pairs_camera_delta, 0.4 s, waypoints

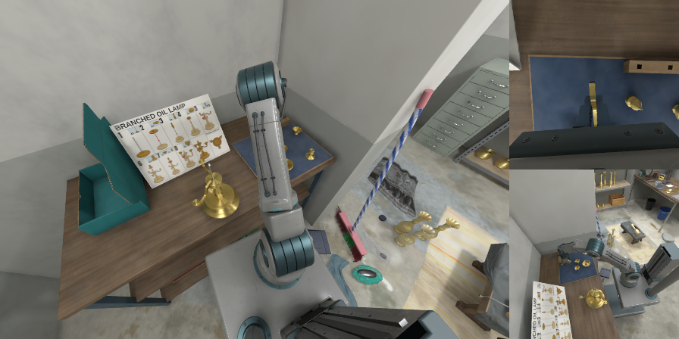R 51 -205 901, -12 49 86, 78 -49 38, 8. Base. Head -25 52. Camera 679, 0 -62 -79

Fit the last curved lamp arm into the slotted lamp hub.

position x=-56 y=+65 z=-123 rotation rx=-0.5 ry=-12.9 rz=-16.9 grip=-7 | base forward=+0 left=+0 turn_left=+0.0
